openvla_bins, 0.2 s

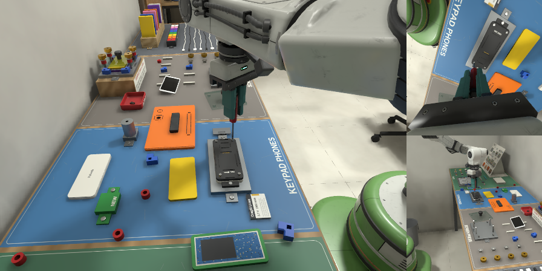R 68 -57 557, 5 79 61, -78 41 -47, 15. Base. Camera 1208, -4 -79 -61

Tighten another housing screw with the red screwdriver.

128 128 128 124 63 80 0 128 128 128
